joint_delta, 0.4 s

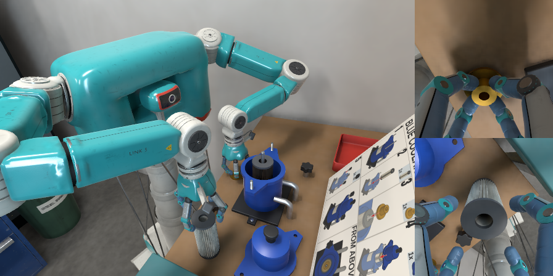R joints 89 47 -85 113 91 -77 -114, 394 -123 149, -1 0 -100, -96 -29 1, 75, tips 0 -45 123, 44 0 123, 0 44 123, -44 0 123. L joints 59 42 -84 130 -122 85 143, 267 139 19, 0 0 -100, 73 68 0, 20, tips 0 17 122, 17 0 122, 0 -16 123, -17 0 122. Torso joints 426. Base. Camera 713 -342 596, -64 54 -54, 69 71 -12

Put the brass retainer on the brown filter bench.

R471480468488453530508501t500500500i501500500m500500500r500500500 L510504512512519510505509t500505500i505500500m500495501r495500501 T506 B500500500
